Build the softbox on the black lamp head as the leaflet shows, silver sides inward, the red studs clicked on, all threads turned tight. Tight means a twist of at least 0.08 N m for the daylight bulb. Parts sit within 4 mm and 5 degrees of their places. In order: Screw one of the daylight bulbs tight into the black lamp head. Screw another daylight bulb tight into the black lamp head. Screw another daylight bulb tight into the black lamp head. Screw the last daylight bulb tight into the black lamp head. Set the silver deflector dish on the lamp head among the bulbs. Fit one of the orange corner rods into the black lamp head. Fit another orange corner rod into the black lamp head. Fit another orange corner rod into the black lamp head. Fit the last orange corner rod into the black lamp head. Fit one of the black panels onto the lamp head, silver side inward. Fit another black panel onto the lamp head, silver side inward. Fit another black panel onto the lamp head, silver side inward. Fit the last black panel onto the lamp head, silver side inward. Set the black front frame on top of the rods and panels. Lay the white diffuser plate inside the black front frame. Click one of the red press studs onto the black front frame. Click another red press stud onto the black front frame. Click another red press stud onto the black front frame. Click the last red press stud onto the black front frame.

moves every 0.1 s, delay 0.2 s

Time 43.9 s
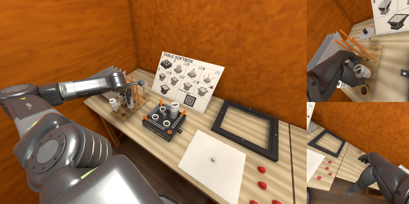C544 R615549249500600500572500569096t515488623i521606624m504606625r487607622l472604602e622546173 L461625385500600500514500401054t515488625i524419626m506419625r490460566l478460560e398565317 E546542

hold
L501500499t500495500i500505500m500505500
L502500498
Li500506500m500505500
Lt500496500i500506500m500505500
Lt500496500i500506500m500505500
Lt500496500i500506500m500505500
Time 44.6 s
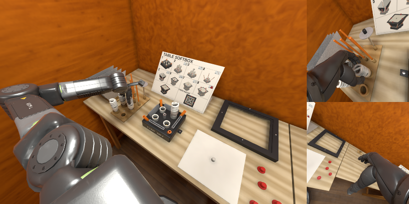C544 R615549249500600500572500569096t515488623i521606624m504606625r487607622l472604602e622546173 L461625384500600500514500401043t515483625i524426626m506425625r490460566l478460560e398565318 E546542

Lt500495500i500507500m500505500
Lt500500499i500501500m500505500
Lt500494499i499503499m500502499
Lt501487497i499506498m500504498r500499498l501500498
Lt501480496i499509497m500506497r500500497
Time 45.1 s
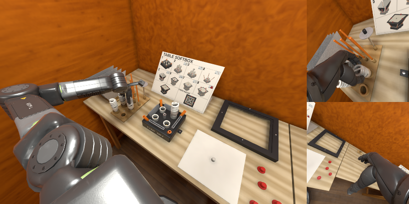C544 R615549249500600500572500569096t515488623i521606624m504606625r487607622l472604602e622546173 L461625384500600500514500401037t515482625i524430626m506430626r490460566l478460560e398565318 E546542

Li499509498m500507498l501499497
Lt501481496i499510498m500508498r500500497
L501497500t502482496r500500497l501500498
L501490500r500500497l500500498
L501480500r500500497l500500498
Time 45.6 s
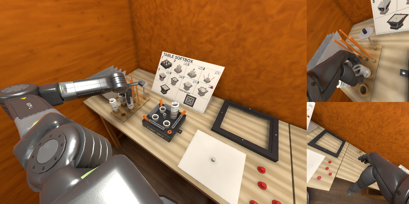C544 R615549249500600500572500569096t515488623i521606624m504606625r487607622l472604602e622546173 L461625384500600500514500401034t515480624i525431626m506429625r490460561l479460556e398565318 E546542

L501471499e500505498
L502464499r500499497l500499498
L508455496
L516449492500499500500
L529449485500498501500r499499498l500499498
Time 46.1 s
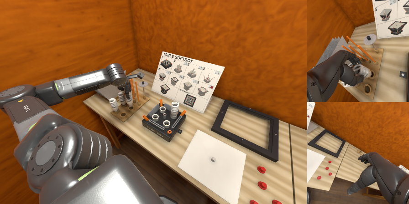C544 R615549249500600500572500569096t515488623i521606624m504606625r487607622l472604602e622546173 L463608383501600500515500401034t515479624i525431626m506429625r490459558l479459553e398566317 E546542

L540454479499496501500
L548461473499496500500
L552467470500496500500r500498499
L554477467500496500500
L556487465499496500500e550468535
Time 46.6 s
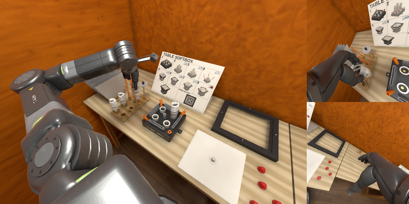C544 R615549249500600500572500569096t515488623i521606624m504606625r487607622l472604602e622546173 L481589373500600500520500402034t515479624i525431626m506429625r490458556l478458551e410557332 E546542

L555499461499496500500
L551508460500496500500
L546520459500496500500
L541528462499496500500e559480517
L530534471499496500500e549479510
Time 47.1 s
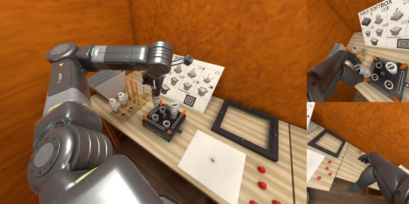C544 R615549249500600500572500569096t515488623i521606624m504606625r487607622l472604602e622546173 L506590355500600501527501404034t515479624i525431626m506429625r490457556l478458551e437544347 E546542

L518535482500496500500e536488506
L507529492e519500504
L502521497
L499509500t503482496i498510497
L499503500
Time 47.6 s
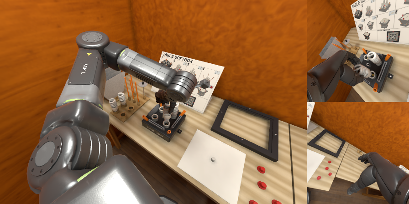C544 R615549249499600500572500569096t515488623i521606624m504606625r487607622l472604602e621546173 L515606346499600500531500405034t515479624i525431626m506429625r490457556l478458551e453540351 E546542

hold
hold
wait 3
L499498500
hold
hold
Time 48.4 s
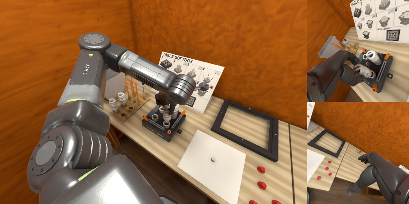C544 R615549249499600500572500569096t515488623i521606624m504606625r487607622l472604602e621546173 L515607346500600500531500405034t516480624i524431625m506430625r490457556l478458551e453541351 E546542

hold
L500504500499500501500
L501509500498500502500
L501512500499500502500
L500512500
L499511500
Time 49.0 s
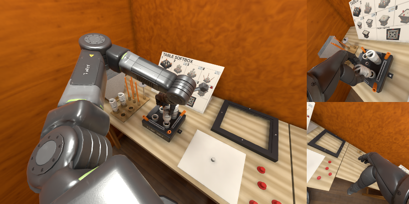C544 R615549249499600500572500569096t515488623i521606624m504606625r487607622l472604602e621546173 L515610346498600498531499405034t516480624i524431625m506430625r490457556l478458551e454542351 E546542

L499509500t500482496i498510498m500508497
L500505500
L500502499
hold
hold
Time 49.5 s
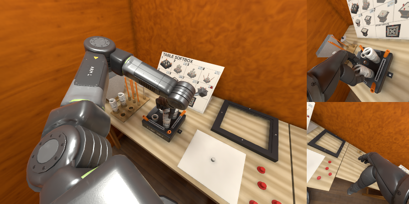C544 R615549249499600500572500569096t515488623i521606624m504606625r487607622l472604602e621546173 L515614346497600499531500405034t516480624i524431625m506430625r490457556l478458551e455544352 E546542

L499501500
L499502500
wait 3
L500502500500515500500
L500502499499532500500e471500495
L499502499499548500500
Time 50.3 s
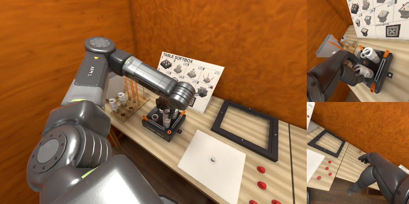C544 R615549249499600500572500569096t515488623i521606624m504606625r487607622l472604602e621546173 L515614346498600499526500403034t515480624i524431625m506430625r490457556l478458551e454544352 E546542

L499502498500556500500
L499502498500559500500
L498502498500557500500
L498502498500552500500
L498502498500548500500
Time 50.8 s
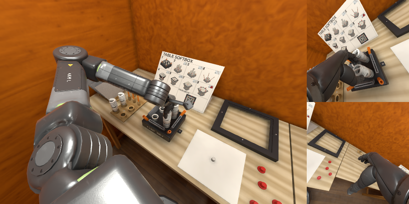C544 R615549249499600500572500569096t515488623i521606624m504606625r487607622l472604602e622546173 L516614346497600501441499420034t515480624i524431626m506430625r490457556l478458551e426550343 E546542

L498502499500545500500
L498502499500543499500
L498502499500542499500
L498502499500541500500
L498502499500543500500
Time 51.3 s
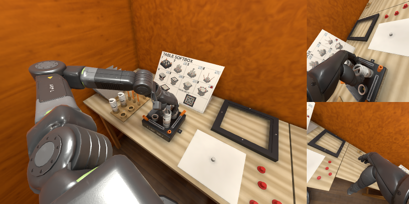C544 R615549249499600500572500569096t515488623i521606624m504606625r487607622l472604602e622546173 L515614345499600503401500483034t515479624i524431626m506429625r490457556l478458551e415556336 E546542

L498502500500544500500
L497502500499546500500t503483497
L497502500499551501500
L497502500500556501500
L498502501500560500500
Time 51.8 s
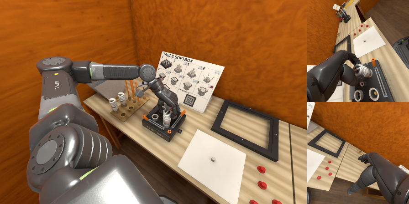C544 R615549249500600500572500569096t515488623i521606624m504606625r487607622l472604602e621546173 L515614345501600503417500556034t515479624i524430626m506429625r490457556l478458551e423553342 E546542

L498502501500562500500e552491521
L498502501500563501500
L498502501500563501500e554492514
L498502501500562501500e551492510
L498502502500562501500e547490506
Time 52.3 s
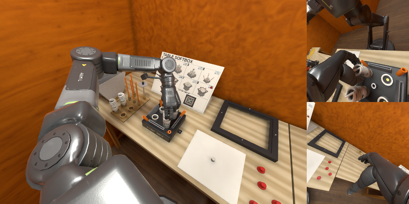C544 R615549249499600500572500569096t515488623i521606624m504606625r487607622l472604602e621546173 L515614346504600500518499598034t515479624i524431626m506429625r490457556l478458551e447550351 E546542

L498502502500556501500
L499502502500545501500
L499502501500529501500e516498501
hold
hold
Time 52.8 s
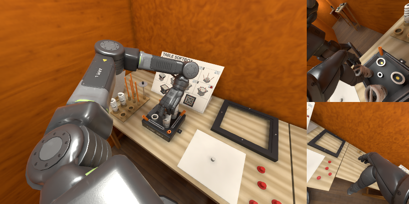C544 R615549249499600500572500569096t515488623i521606624m504606625r487607622l472604602e621546173 L514614346502600498579499561034t515480624i524431626m506430625r490457556l478458551e463546353 E546542

hold
L498502501500501500500t501490498i500505499m500505499
L498502501500503500500t500499500i500501500m500501500
L498502501500503500500t500501500i500499500m500499500
L499501500500503500500t501501500i500498500m500498500
L499501500500503500500t501501500i500497500m500498500
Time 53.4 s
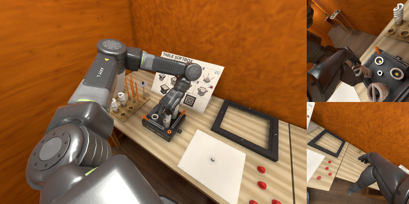C544 R615549249499600500572500569096t515488623i521606624m504606625r487607622l472604602e621546173 L514615346502600498582499557037t515482625i524430626m506428625r490457556l478458551e464546353 E546542

L499500500500501500500t500502500i500497500m500497500
L499499499500487500500t500505500i500492500m500494500r500501502l500501501
L499498499500470500500r500502506l501502505e487502501
L499499498500454500500t500502500r500501505l500501503
L498499498500444500500r500501503l501502505e465503498
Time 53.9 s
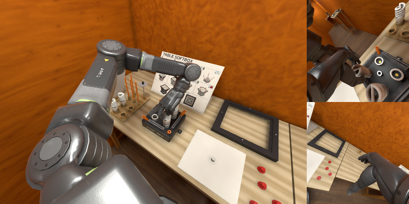C544 R615549249499600500572500569096t515488623i521606624m504606625r487607622l472604602e621546173 L514615346502600498572500569048t515486625i524422626m506423625r490458558l478459552e461547353 E546542

L498499498500440500500r500502504l500501504
L499498499500439500500
Re499500500 L500498498500439500500e449506488
L500498498500439500500r500500502l501500501
L500498498500438500500l501500501
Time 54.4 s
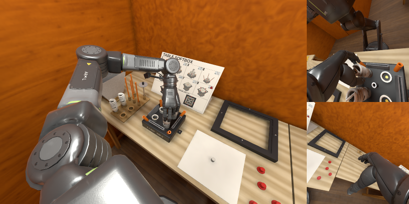C544 R615549249499600500572500569096t515488623i521606624m504606625r487607622l472604602e621546172 L514615346501600501480499598049t515486625i524421626m506422625r490461564l478461558e441550349 E546542

L500498498500439499500
L501498498500444499500r500499501
L501498499500450499500
L502498499500453500500
L502498499499456500500
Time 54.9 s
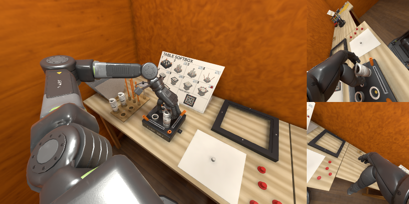C544 R615549249500600500572500569096t515488623i521606624m504606625r487607622l472604602e622546172 L515614345500600502407499537049t515486625i524421626m506422625r490460566l479461559e419555339 E546542

L502498499499458499500
L501499500500459499500
L500499501500458500500
L501499501500457500500
L502499501500456500500e520491515
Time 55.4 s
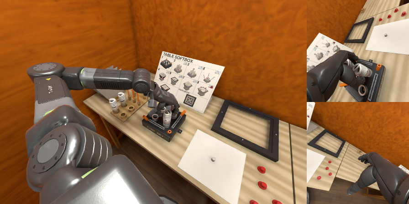C544 R615549249500600500572500569096t515488623i521606624m504606625r487607622l472604602e622546172 L515614345499600501406500465049t515486625i524421626m506422625r490460566l479461559e414557336 E546542

Re501502502 L501499501500452500500
Re500503502 L501498502500449500500e544482526
L501499502500444500500
L501498502500442500500e566480526
L500499501500447500500
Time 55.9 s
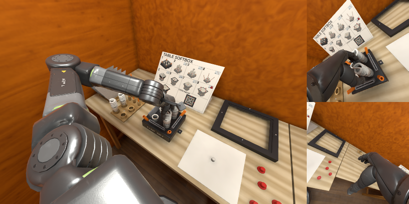C544 R615549249500600500572500569096t515488623i521606624m504606625r487607622l472604602e622547173 L515614346500600500463500407049t515486625i524421626m506422625r490460566l479461559e431551346 E546542

L499498501501458501500
L499499500500475501500
hold
hold
hold
